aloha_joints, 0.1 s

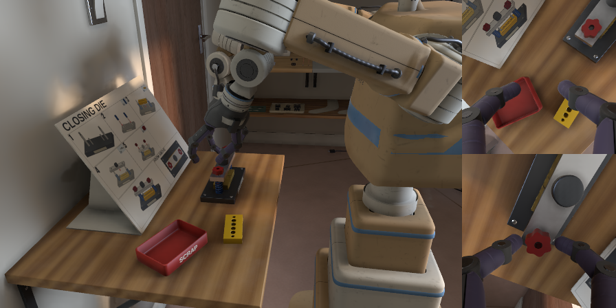R joints 109 -4 -114 72 -71 23 142, 432 -68 871, 0 0 -100, 91 42 0, 35, tips 0 -26 146, 0 25 147. L joints 120 29 -105 127 -69 -9 -135, 421 161 951, 45 -14 -88, -73 -63 -27, 40, tips 0 29 146, 0 -28 147. Torso joints 437. Base. Camera 211 862 1301, 20 -88 -43, -98 -20 -4
[2.099, 0.501, -1.841, 2.211, -1.209, -0.161, -2.358, 0.32, 0.000, 0.029, 0.146, 0.000, -0.028, 0.147, 1.897, -0.075, -1.982, 1.255, -1.247, 0.401, 2.474, 0.27, 0.000, -0.026, 0.146, 0.000, 0.025, 0.147, 0.437, 0.000, 0.000, 0.000]

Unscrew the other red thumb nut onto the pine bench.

[2.099, 0.501, -1.841, 2.210, -1.209, -0.160, -2.359, 0.32, 0.000, 0.029, 0.146, 0.000, -0.028, 0.147, 1.898, -0.075, -1.981, 1.257, -1.247, 0.402, 2.473, 0.20, 0.000, -0.021, 0.146, 0.000, 0.020, 0.147, 0.437, 0.000, 0.000, 0.000]
